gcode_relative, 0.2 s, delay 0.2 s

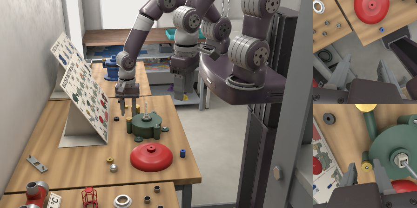R 462 -19 952, 0 0 -100, -100 10 0, 35. L 291 279 1160, 1 -1 -100, -62 -78 0, 54. Base. Camera 472 1158 1545, -10 -90 -43, -99 11 -1

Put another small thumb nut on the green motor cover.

T1 G91 G1 X1.7 Y-38.7 Z0.1 A-0.2 B0.0 C16.5 S34.6
T2 G91 G1 X0.2 Y-0.3 Z0.0
